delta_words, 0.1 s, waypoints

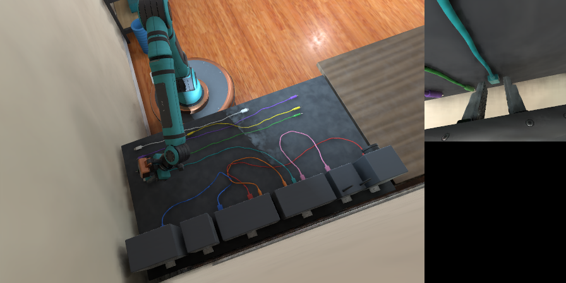R -407 1113 303, -72 64 -25, 33 0 -94, 28. Camera 1133, -10 92 38, 99 11 0

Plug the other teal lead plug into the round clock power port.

R right 1 down 5 away 1
